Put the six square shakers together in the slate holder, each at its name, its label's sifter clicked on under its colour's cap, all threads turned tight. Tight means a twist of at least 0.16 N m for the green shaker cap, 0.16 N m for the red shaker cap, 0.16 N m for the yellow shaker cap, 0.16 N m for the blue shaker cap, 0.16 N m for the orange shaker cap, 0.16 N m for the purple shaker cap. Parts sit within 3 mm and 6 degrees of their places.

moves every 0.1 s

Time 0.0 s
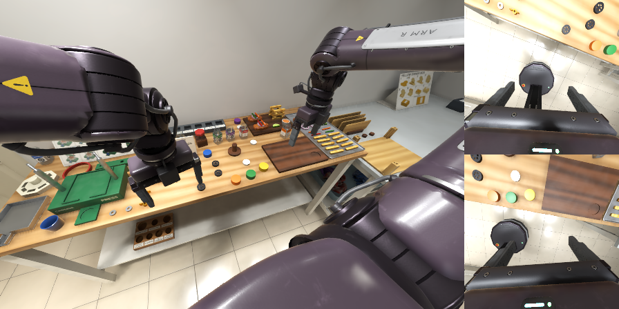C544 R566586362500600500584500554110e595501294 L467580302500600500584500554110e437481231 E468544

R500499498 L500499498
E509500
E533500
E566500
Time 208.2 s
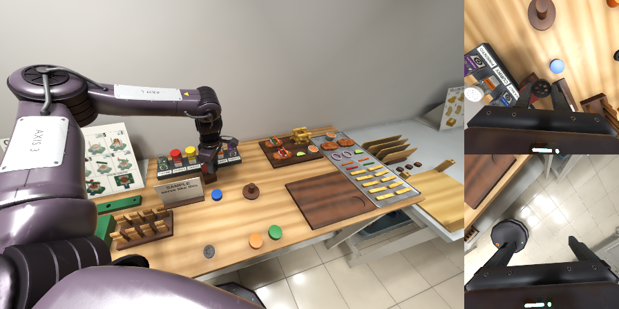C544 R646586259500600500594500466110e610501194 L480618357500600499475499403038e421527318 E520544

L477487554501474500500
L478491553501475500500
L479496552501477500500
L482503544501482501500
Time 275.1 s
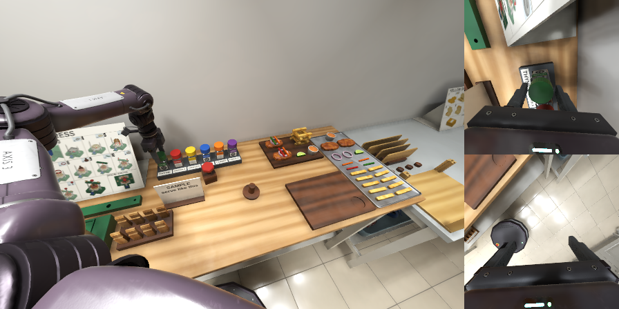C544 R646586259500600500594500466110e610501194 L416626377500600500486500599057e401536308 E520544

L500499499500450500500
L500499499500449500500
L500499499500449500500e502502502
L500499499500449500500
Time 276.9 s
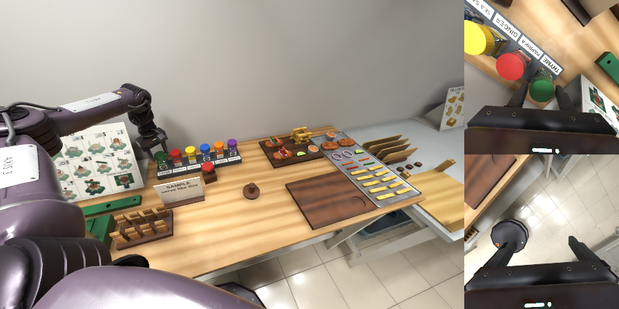C544 R647585259500600500594500466110e610501194 L416625378500600500436500423057e400540307 E520544

hold
hold
hold
hold
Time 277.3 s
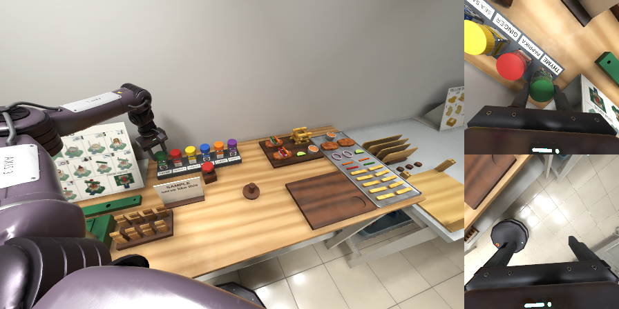C544 R646585259500600500594500466110e610501194 L416625378500600500436500423047e400540308 E520544

hold
L500500498500511500500
L500501498500531500493
L500502499500545500500e504495503
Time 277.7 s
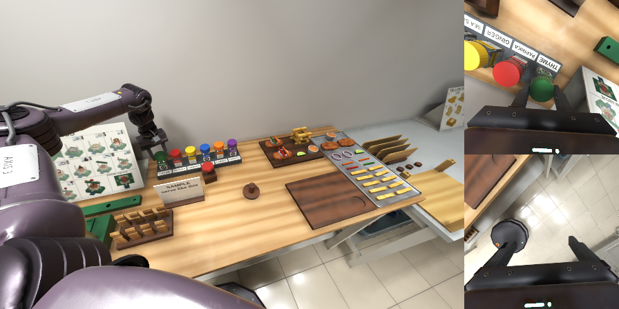C544 R646585259500600500594500466110e610501194 L416626378500600500416500446047e400540308 E520544

L499502499500550500504
L499502498500551500500
L499502498500550500500
L499502499500550500500e504494502
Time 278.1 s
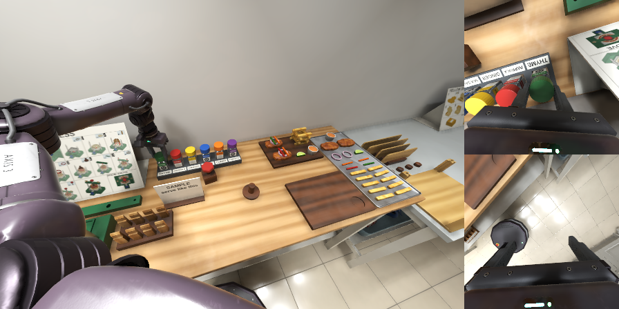C544 R646586259500600500594500466110e610501194 L416626378500600500402500519047e400539308 E520544

L498502499500550500500
L498502498500550501500
L498502499500550501500
L498502499500550500500
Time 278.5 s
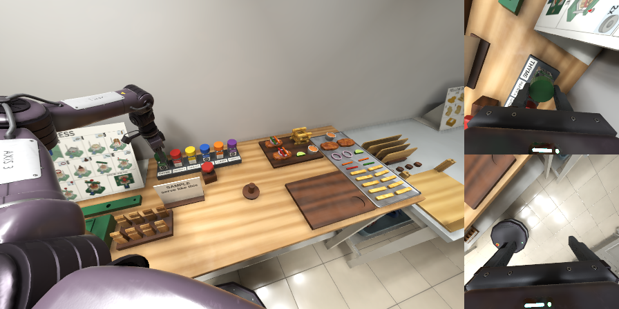C544 R646586259500600500594500466110e610501194 L416626378500600500442500581047e401536308 E520544

L497501499500550500500
L497502499501546501500
L498502499501537501500
L497502500500526501500
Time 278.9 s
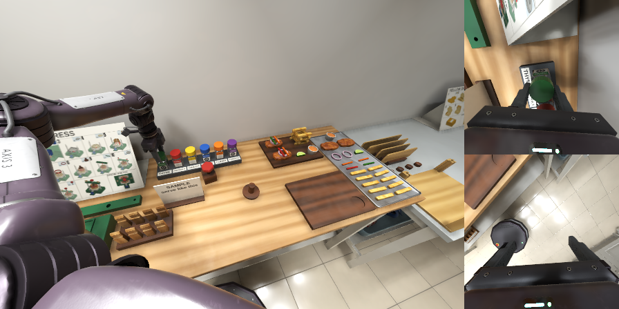C544 R646586259500600500594500466110e610501194 L416626378500600500500500600047e401535308 E520544

L497501500500516501500
L498502500500509500500
hold
hold
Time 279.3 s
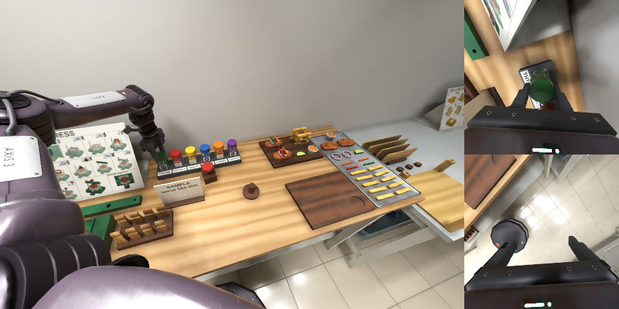C544 R646586259500600500594500466110e610501194 L416626378500600499512501599047e402534309 E520544

L498502500501500501510
hold
hold
hold
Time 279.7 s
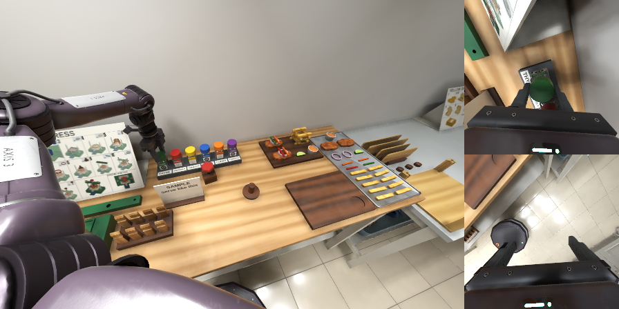C544 R646586259500600500594500466110e610501194 L416626378500600500512500599050e402534309 E520544

hold
hold
L500499498500496500500
L500498498500479500500
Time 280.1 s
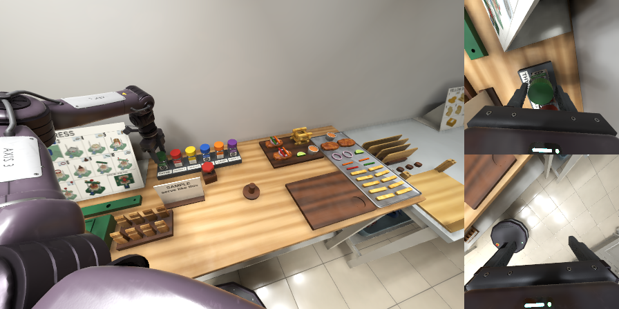C544 R646586259500600500594500466110e610501194 L416627378500600500505500600057e402534308 E520544

L500498498501460500500
L500499499501452500500
L499499499500450500500
L499499499500450500500
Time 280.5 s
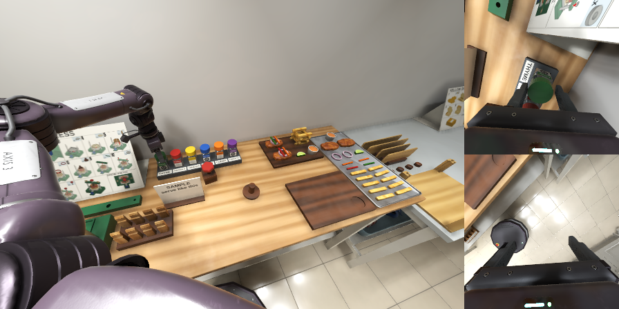C544 R647586259500600500594500466110e610501194 L416626378500600500438500578057e401537308 E520544

L500499499500450500500
L500499499500450500500
L500499498500450500500
L500499498500450500500
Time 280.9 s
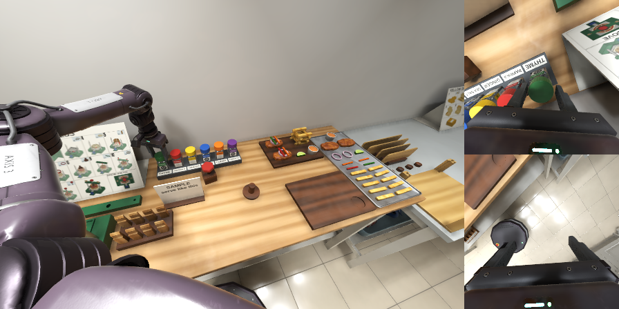C544 R646586259500600500594500466110e610501194 L416626378500600500401500514057e400540308 E520544

L499499499500450500500e502501502
L500499499500450500500
L501498499500451500500
L500499499500456500500
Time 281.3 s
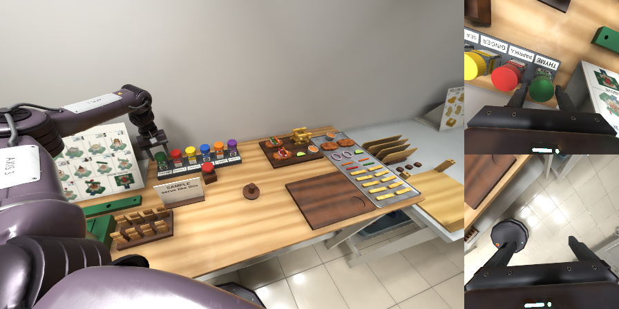C544 R646586259500600500594500466110e610501194 L416626378500600499418500443057e400541308 E520544

L499499499500463500500
L500499498500478500500
hold
L500500499500499500500
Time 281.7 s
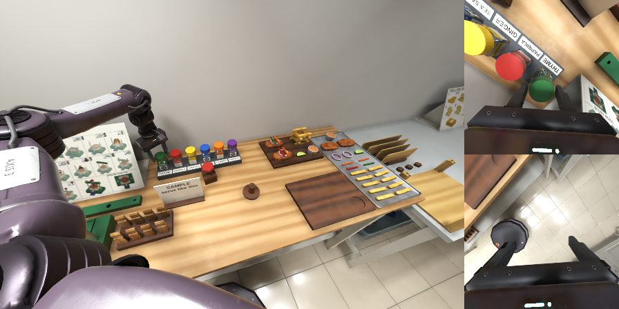C544 R646586259500600500594500466110e610501194 L416626377500600499436500423057e399542308 E520544

hold
L500499499
L500499499501501500485
hold
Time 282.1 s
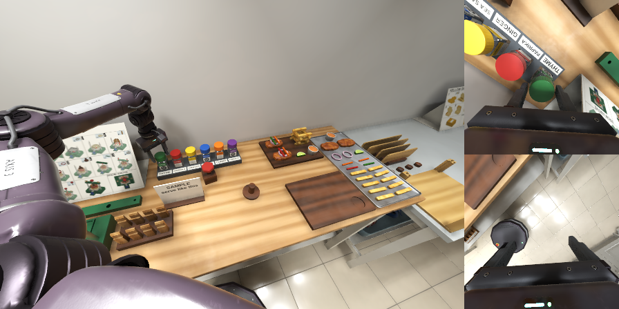C544 R646586259500600500594500466110e610501194 L416626378500600500436500423057e399542307 E520544

L500499499500500500500
hold
hold
hold
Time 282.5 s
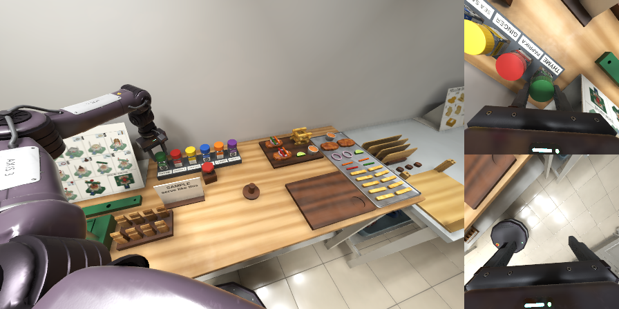C544 R646586259500600500594500466110e610501194 L416626378500600500436500423047e399542308 E520544

L500499498500503500500
L500500498500521500500
L500501499500540500493
L500501499500548500504e504493502
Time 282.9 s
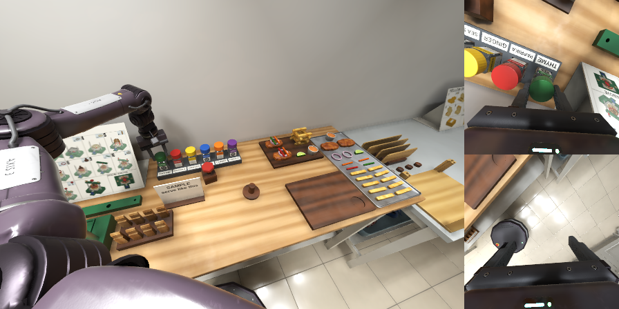C544 R646586259500600500594500466110e610501194 L416626378500600500411500454047e400542308 E520544

L499501498500550500500
L499501498500550500500
L499501498500550500500
L498501498500549500500
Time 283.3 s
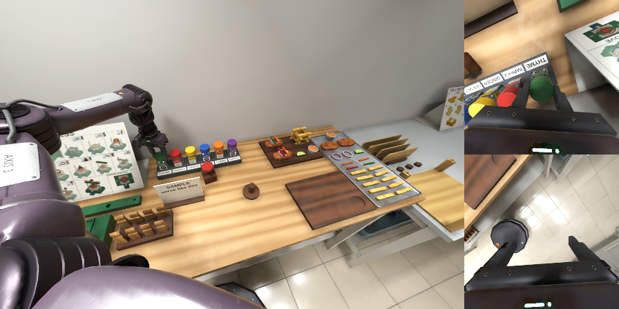C544 R646585259500600500594500466110e610501194 L416626378500600500404500528047e400539308 E520544

L498501498500549500500
L498501498500550501500
L498501499500550501500e505493503
L498501499500549501500
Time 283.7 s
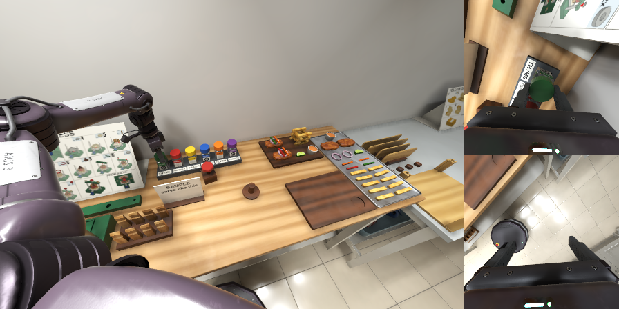C544 R646586259500600500594500466110e610501194 L416626378501600500449501586047e400537308 E520544

L497501499501548501500
L497501499501541501500
L497501500500531501500
L498501500500521501500
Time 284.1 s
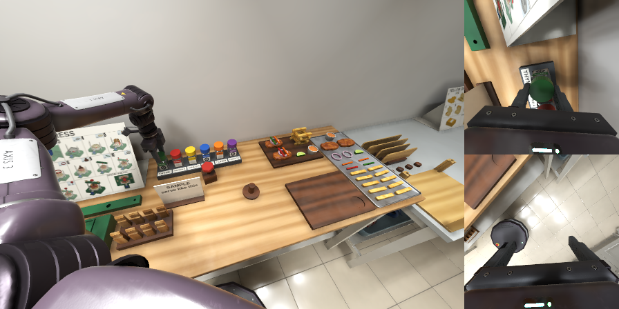C544 R646586259500600500594500466110e610501194 L416626378500600500502500600047e401536308 E520544

L498501500500512500500
L498501500501506500500
hold
hold
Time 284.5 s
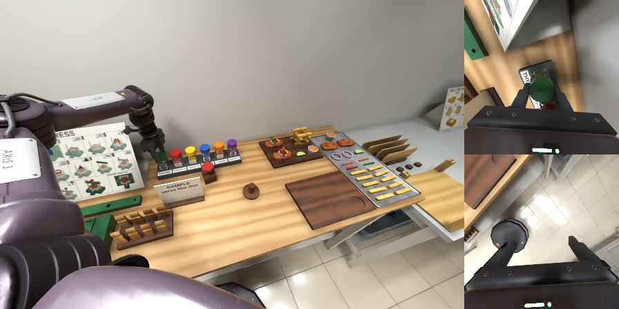C544 R646586259500600500594500466110e610501194 L416626378500600500511500599047e401535308 E520544

L498501500500499500510
hold
hold
hold
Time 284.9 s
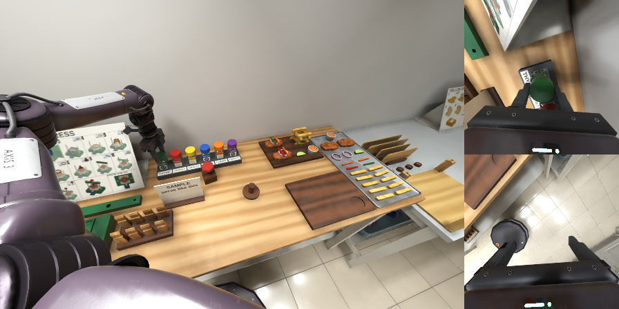C544 R646586259500600500594500466110e610501194 L416626378500600500511500599054e401535308 E520544

hold
hold
L499499498501496501500
L500499498501476501500
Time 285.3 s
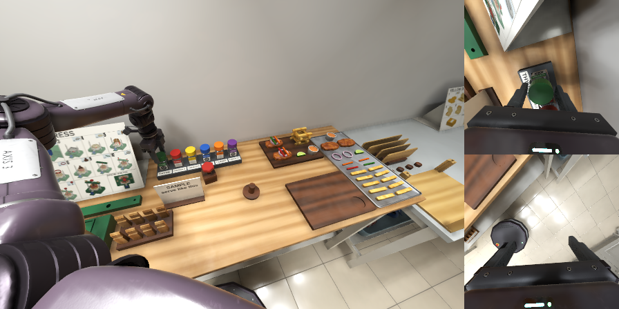C544 R646586259500600500594500466110e610501194 L416627377499600500503500600057e401536308 E520544

L500499499500454500500e503502503
L500499499500444500500
L500498500500443500500
L499499499500443500500
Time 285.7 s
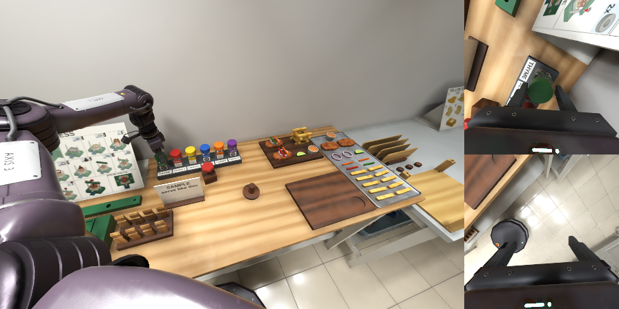C544 R646586259500600500594500466110e610501194 L416627378500600500428500570057e401538308 E520544

L500499499500443500500
L500499498500443500500
L500499498501443500500e501504502
L500499498501443500500
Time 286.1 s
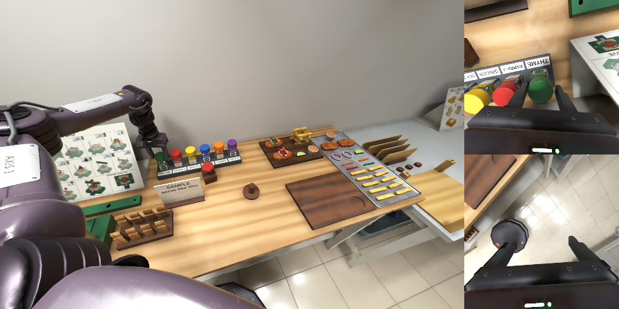C544 R647586259500600500594500466110e610501194 L416627378500600500400500491057e400540308 E520544

L500499499500444500500
L500499499500448500500
L500499499500457500500
L500499498500475500500
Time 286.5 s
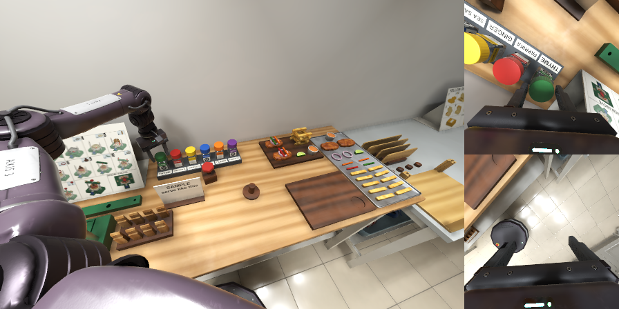C544 R646586259500600500594500466110e610501194 L416627377500600500430500428057e399542307 E520544

hold
L500499499500499500500
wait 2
L500499499500500500486
hold
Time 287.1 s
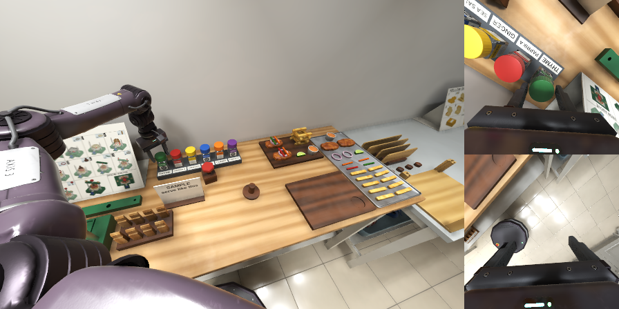C544 R646586259500600500594500466110e610501194 L416627378500600500433500426057e399543308 E520544

hold
hold
hold
L500499499500500500493
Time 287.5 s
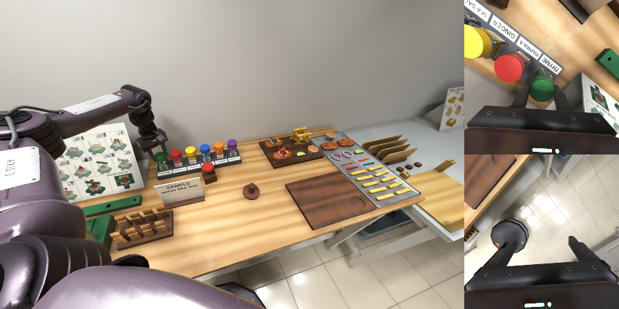C544 R646586259500600500594500466110e610501194 L416626378500600500433500426047e399542308 E520544

L500500499500504500500
L500501498500521500500e503496502
L500501498500539500500
L500502499500547500500
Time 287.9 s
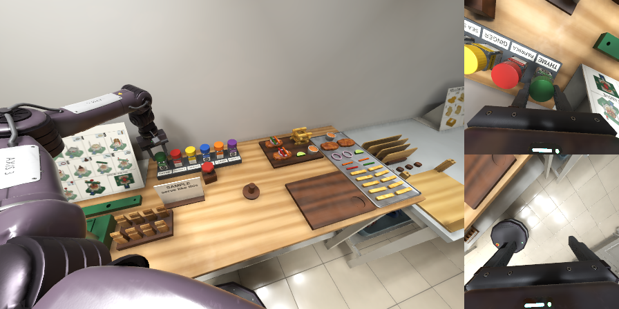C544 R646586259500600500594500466110e610501194 L416626378500600500413500450047e400541308 E520544

L499502499500548500500
L499501498500549500500
L499502498500549500500e503495502
L498502498500549500500
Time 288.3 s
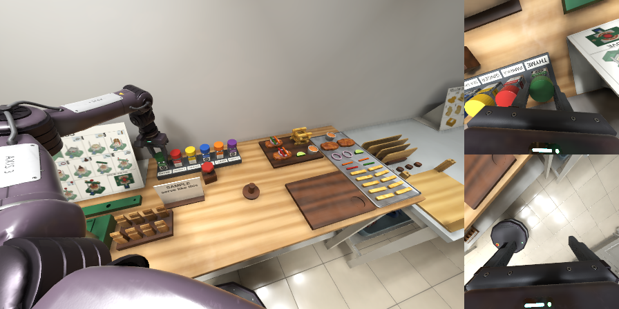C544 R646586259500600500594500466110e610501194 L416627378500600500402500521047e400540308 E520544

L498501498500549500500
L498502498500549500500
L498502499500548500500
L497502499500541500500e505494503
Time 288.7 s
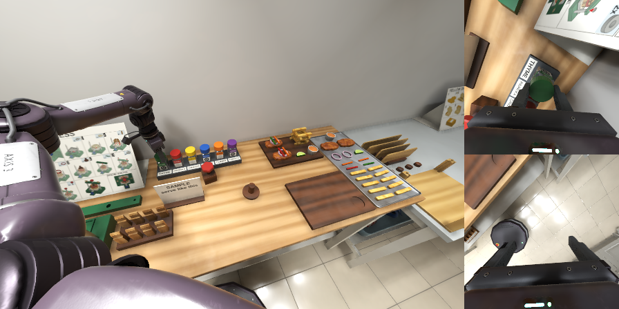C544 R646586259500600500594500466110e610501194 L416627378500600500440500580048e400538308 E520544

L497501499500532501500
L498501500500523501500
L499501500500515500500
L498501500501508500504
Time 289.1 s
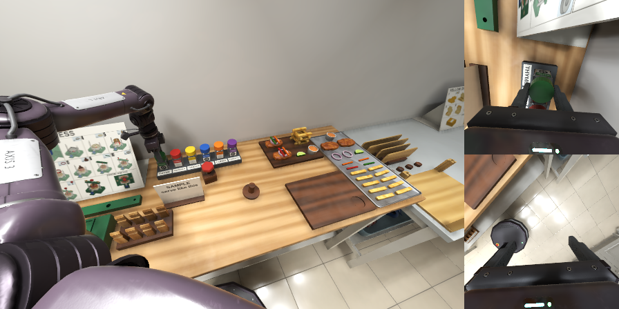C544 R646585259500600500594500466110e610501194 L416626378500600499469501595047e401536309 E520544

hold
hold
hold
hold
hold
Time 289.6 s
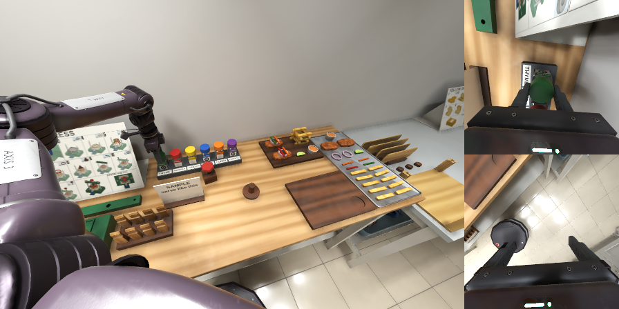C544 R646586259500600500594500466110e610501194 L416627378500600500471500596047e401536308 E520544

L498501500500503500516
hold
hold
L500499498501500500500
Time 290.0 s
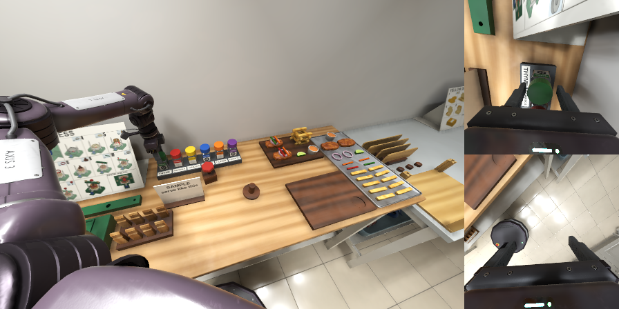C544 R647585259500600500594500466110e610501194 L416627378500600500473500596063e401536308 E520544

L501490497
L502477497
L506463494
L512453489
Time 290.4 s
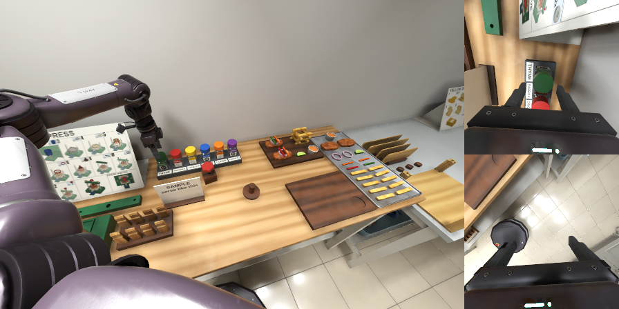C544 R647585259500600500594500466110e610501194 L418615376500600500473500596063e400534306 E520544

L515452487e502476494
L514460487e506469494
L512470489e507473495
L509479491e506482497
